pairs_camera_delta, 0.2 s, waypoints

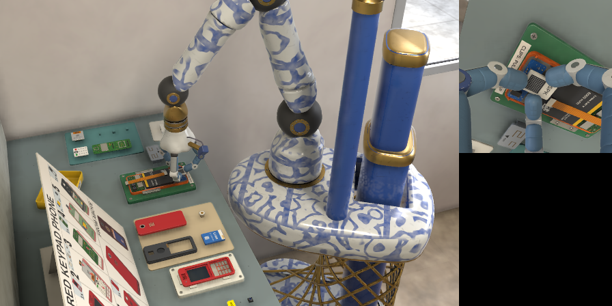R -130 52 1557, 2 80 60, -94 22 -26, 21, tips 0 -17 131, 18 9 133, -17 7 132. Base. Camera 1000, 0 -80 -59

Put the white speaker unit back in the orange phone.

position x=+1 y=+6 z=+1 rotation rx=-0.4 ry=+0.1 rz=-0.1 grip=-15 thumb thumb_x=+0 thumb_y=+3 thumb_z=-2 index index_x=-11 index_y=-4 index_z=-7 middle middle_x=+11 middle_y=-1 middle_z=-5 | base forward=+0 left=+0 turn_left=+0.0
